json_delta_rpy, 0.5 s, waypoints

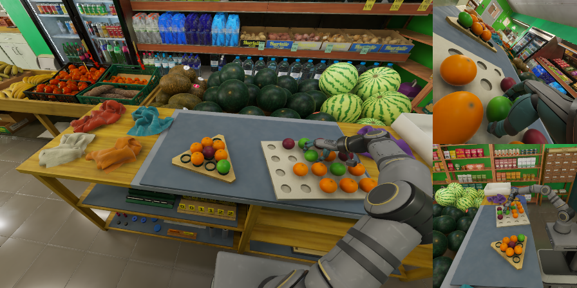R 561 -165 50, 13 17 -98, 60 77 21, 49, tips 13 8 104, 17 69 105, 3 69 105. Base. Camera 22 170 577, 72 10 -69, 14 -99 0

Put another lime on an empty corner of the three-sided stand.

{"arm": {"position": {"x": 4.8, "y": 43.5, "z": 43.6}, "rotation": {"roll": -0.3, "pitch": 0.1, "yaw": 0.7}, "grip": 0.42, "thumb": {"thumb_x": 0.8, "thumb_y": 10.7, "thumb_z": -0.8}, "index": {"index_x": 0.1, "index_y": -8.6, "index_z": -0.7}, "middle": {"middle_x": 0.1, "middle_y": -4.5, "middle_z": -0.7}}, "base": {"forward": -0.1, "left": -0.1, "turn_left": 0.0}}
